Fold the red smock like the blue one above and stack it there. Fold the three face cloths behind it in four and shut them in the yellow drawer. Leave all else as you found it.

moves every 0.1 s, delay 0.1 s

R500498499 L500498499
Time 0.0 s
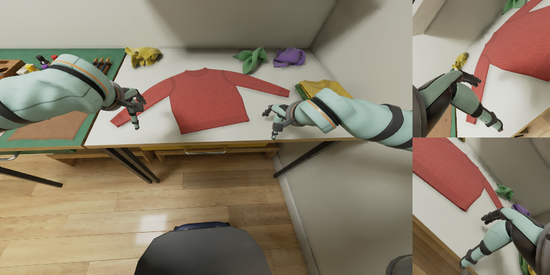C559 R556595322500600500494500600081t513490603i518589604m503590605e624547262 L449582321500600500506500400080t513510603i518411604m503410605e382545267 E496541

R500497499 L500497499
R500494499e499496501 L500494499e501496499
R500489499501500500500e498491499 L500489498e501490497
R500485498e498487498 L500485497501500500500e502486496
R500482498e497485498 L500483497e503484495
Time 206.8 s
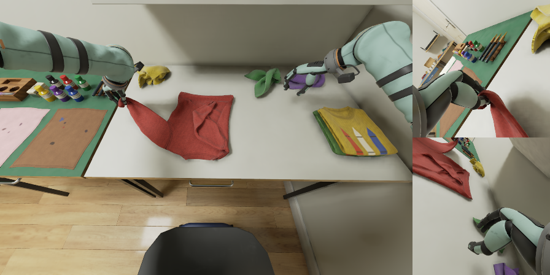C558 R578582353500600500428500570033t513516604i517562606m503562605e616556270 L417595351499600500596501474000t514468605i519456606m503463605e407515286 E500541

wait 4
L498503500
L496507501
L496509502500500499500
L496509502
L496509501
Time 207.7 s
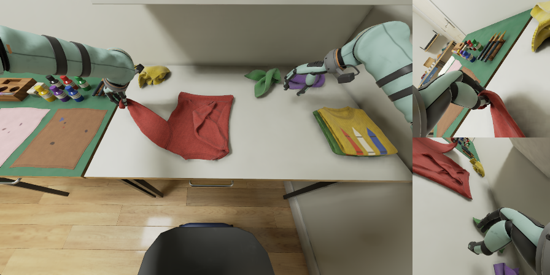C558 R578582353500600500428500570033t513516604i517562606m503562605e616556270 L416598352500600500597500474000t514468605i519456606m503463605e407517287 E500541

L497508501
L498504500
hold
hold
hold
Lt506458472
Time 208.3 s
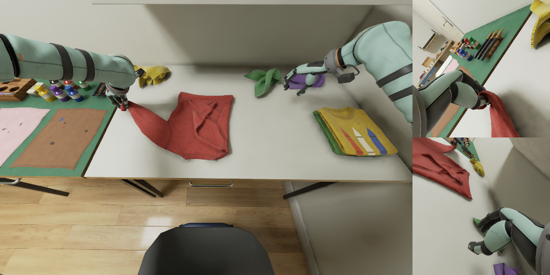C558 R578582353500600500428500570033t513516604i517562606m503562605e616556270 L415602353500600500596500474000t514468605i519456606m503463605e407520288 E500541

Lt504465479i497523487m501507494
Lt501490495i499500498m500488501
Lt499517500i499480500m500471501
Lt499525500i499476500m500468501
Lt499530500i499474498m500473499
Lt499516500i500487499m500488499
Lt500505499m500497499
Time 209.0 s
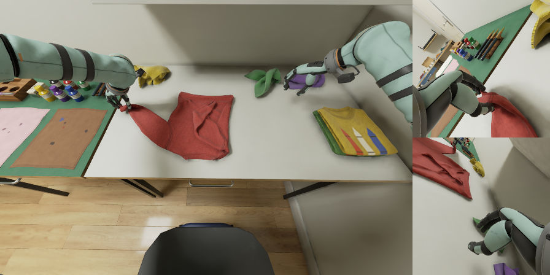C558 R578582353500600500428500570033t513516604i517562606m503562605e616556270 L415602353500600500596500474048t513491605i517430605m503429605e407520288 E500541

Lt500499500i500501500m500501500
Li500501500
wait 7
L500498500
hold
hold
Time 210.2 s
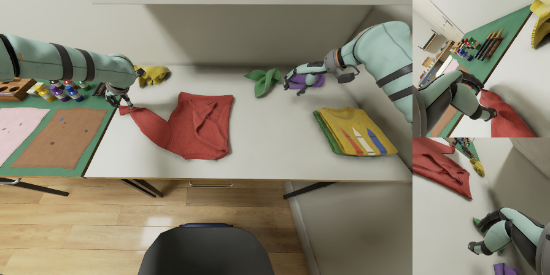C558 R578582353500600500428500570033t513516604i517562606m503562605e616556270 L415602353500600500596500474050t513492604i518429605m503429605e407520288 E500541

L497491499500504500500
L495484499500508500500
L495481499500512500500
L494482499500516501500
L495486499500517500500
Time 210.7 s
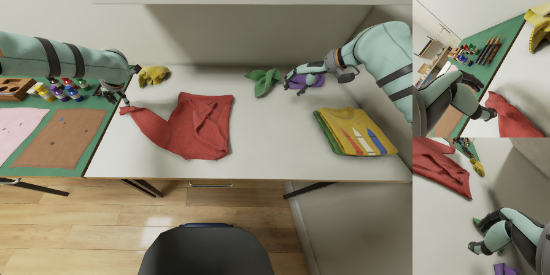C558 R578582353500600500428500570033t513516604i517562606m503562605e616556270 L413596353500600500593500463050t513492604i518429605m503429605e403517285 E500541

L497490500500517500500
L498495499500517500500
L499497499500517500500
L500498499500517500500
L500499499500517499500
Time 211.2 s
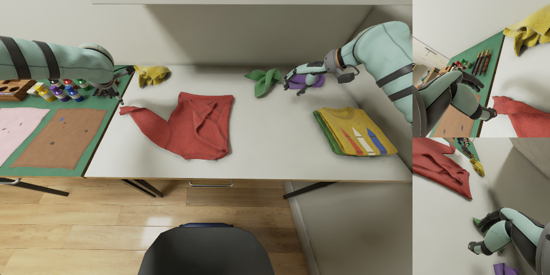C558 R578582353500600500428500570033t513516604i517562606m503562605e616556270 L412592354499600500573501432050t513492604i518429605m503429605e393517278 E500541

L500499498500517499500
L499498499501517500500
L499498499501517500500
L500499499500517499500
L500499499500517500500
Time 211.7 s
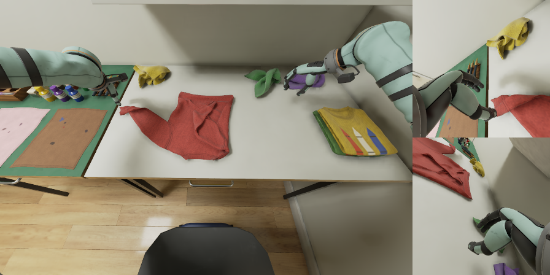C558 R578582353500600500428500570033t513516604i517562606m503562605e616556270 L412592354499600500550501413050t513492604i518429605m503429605e388519273 E500541

L499499498500517500500
L500498498500517499500
L500498499500517499500
L499499499500517500500
L500499499500517500500
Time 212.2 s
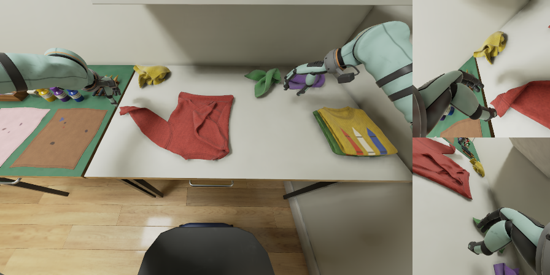C558 R578582353500600500428500570033t513516604i517562606m503562605e616556270 L412592354500600500515500401050t513492604i518429605m503429605e383521268 E500541

L500498499500517500500
L500498499500517500500
L500499498500517499500
L500499498500516499500
L500498499500514500500
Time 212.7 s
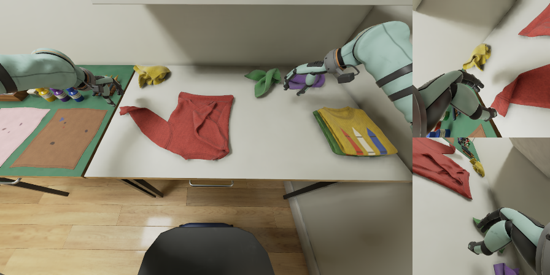C558 R578582353500600500428500570033t513516604i517562606m503562605e616556270 L412593353500600500483500402050t513492604i518429605m503429605e380524266 E500541

L499498499500510500500
L500498499500505500500e503500503
hold
hold
hold
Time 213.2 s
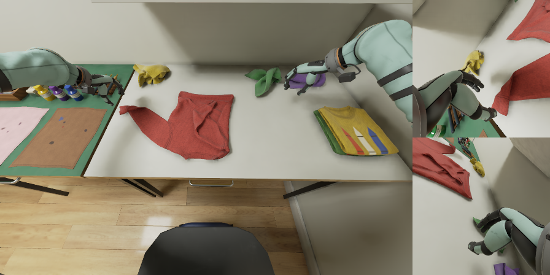C558 R578582352500600500428500570033t513516604i517562606m503562605e616556270 L412592353500600500471500404050t513492604i518429605m503429605e380523265 E500541

L501501497501497500500t500497500i500503500m500503500
L501504496501494500500t500492500i500509500m500508500
L501506495500491500500t500488500i500512500m500512500
L501507495500488500500t500489500i500511500m500511500
L502508494500487500500t500491498i500506499m500503499
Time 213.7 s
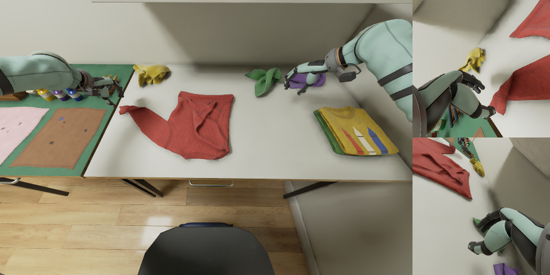C558 R578582352500600500428500570033t513516604i517562606m503562605e616556270 L412594352500600500479500402037t513486605i518436605m503436605e380523265 E500541

L502509494500486500500t500501500i500501500m500501500
L501509494500486501500t499500500i501500500
L501510495500487501500t501486497i500510498m500506499
L502511496500491500500t500499500i500501500m500501500
L501512496500494500500t501492498i499504499m500503499
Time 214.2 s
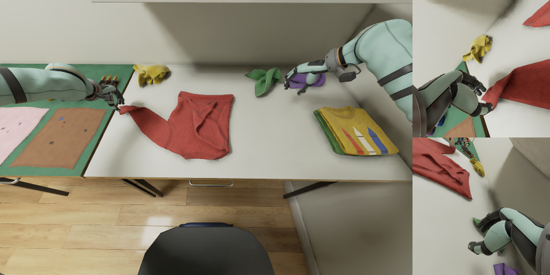C558 R578582352500600500428500570033t513516604i517562606m503562605e616556270 L413600350499600500506500400017t513474603i518446604m503443604e382524268 E500541

L500511496t499506501i500496501m500500501
L501510497
L501506498
Lt500502501
hold
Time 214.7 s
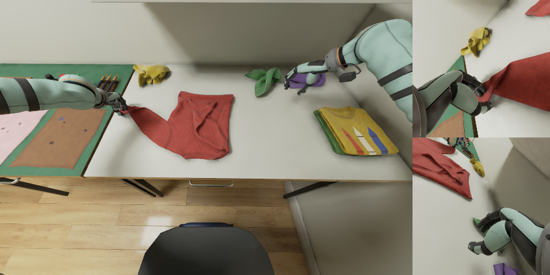C558 R578582352500600500428500570033t513516604i517562606m503562605e616556270 L413606349499600500510500400021t513478604i518444605m503443605e382526269 E500541

hold
L500499499i500499501
L500500499
L500501499
L500502499
L499503499
L499504499
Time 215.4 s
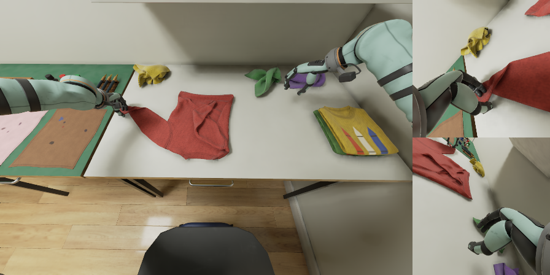C558 R578582353500600500428500570033t513516604i517562606m503562605e616556270 L413606349499600501510501400022t513478605i518444605m503443605e382526269 E500541

Li500498500
hold
Lm500499500
Li500497501
hold
Lt500495500i500503501m500504501
Lm500504500
L499503498t500495500i500505500m500505500
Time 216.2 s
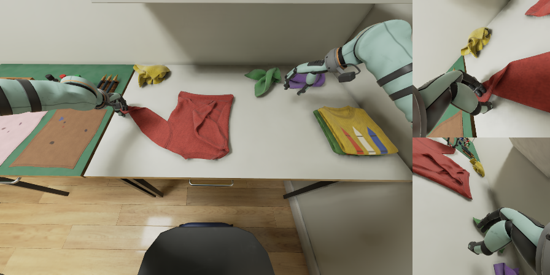C558 R578582353500600500428500570033t513516604i517562606m503562605e616556270 L413607349500600501510501400021t513477605i517445605m503444605e382526270 E500541

Lt500495500i500506500m500505500
Lt500495500i500506500m500505500
Lt500495500i500506500m500505500
L499503498t500495500i500506500m500505500
Lt500495500i500506500m500505500
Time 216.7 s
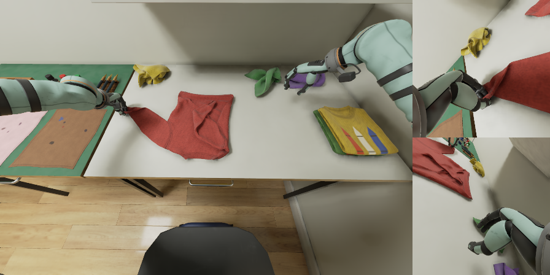C558 R578582353500600500428500570033t513516604i517562606m503562605e616556270 L413606349500600501510501400005t513470605i517452606m503452605e382526269 E500541

Lt500495500i501506499m500505500
Lt500494500i500502499m500505500
Lm500506499
Lt500495498i500502499m500503499
Lt502479491i499513495m501506496
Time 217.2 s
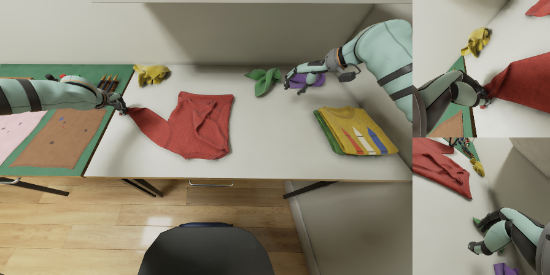C558 R578582353500600500428500570033t513516604i517562606m503562605e616556270 L413606349500600501510501400000t513468606i518455606m503457606e382526270 E500541

Lt504464480i498523488m501511493
Lt507455470i496530483m502515491
Li496529482
hold
L499502498t506454470
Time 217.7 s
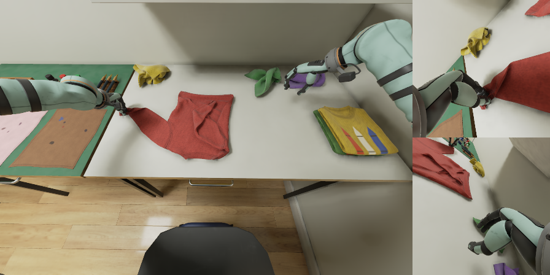C558 R578582353500600500428500570033t513516604i517562606m503562605e616556270 L413607349500600501510501400000t514468606i518458605m504459605e382526270 E500541

hold
L499503498m502513492
Lt506454470
hold
Li496529482
hold
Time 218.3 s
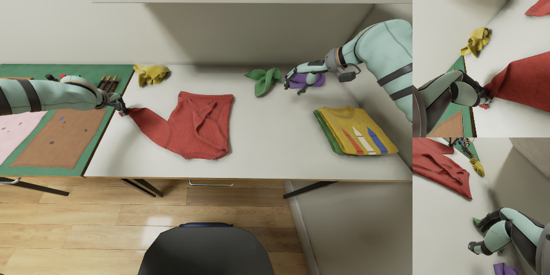C558 R578582353500600500428500570033t513516604i517562606m503562605e616556270 L413607349500600501510501400000t514467606i518458606m504464603e382526269 E500541

L499502499
Lt505454470
L499503499
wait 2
Li496529481
hold
L500497500500500500500
L499494501
L499490501
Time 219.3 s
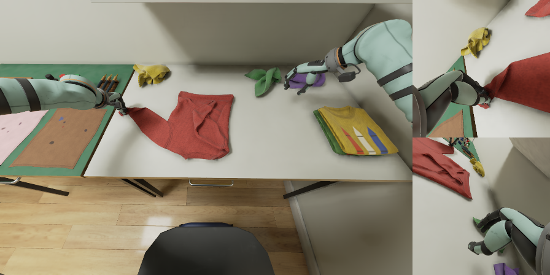C558 R578582353500600500428500570033t513516604i517562606m503562605e616556270 L413606349500600500510501400000t514467606i518457606m504464603e382526269 E500541

L500484501
L502481502
L502482504
L504484507500498500500
L506486510500496500500
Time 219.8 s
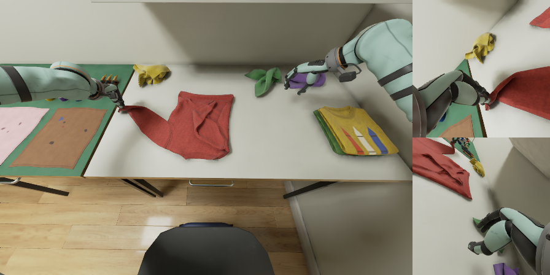C558 R578582352500600500428500570033t513516604i517562606m503562605e616556270 L414598351500600501510501401000t514466606i518457606m504465602e382523268 E500541

L508488512500495500500
L509492513499494500500
L510496513500493500500
L510498512500492500500
L509500510500492500500
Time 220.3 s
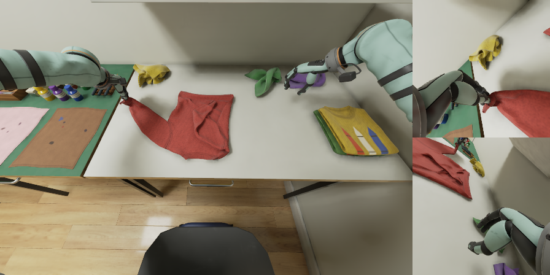C558 R578582352500600500428500570033t513516604i517562606m503562605e616556270 L419594359500600500522500402000t514466606i518457606m504466601e388522274 E500541

L508502508501493500500
L506502505501496500500
hold
hold
hold
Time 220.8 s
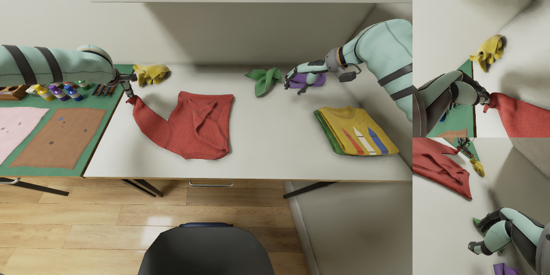C558 R578582352500600500428500570033t513516604i517562606m503562605e616556269 L422595362500600500530500405000t514466606i518457606m504466601e393522279 E500541

L505494498
L510489497e508493505
L514485497
L516483496
L518481496
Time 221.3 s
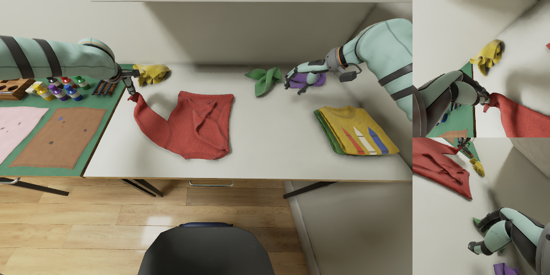C558 R578582352500600500428500570033t513516604i517562606m503562605e616556269 L427590361500600500530500404000t514466606i518457606m504466601e395519279 E500541

L519481496
L519481496
L519481496
L521482495
L522484495
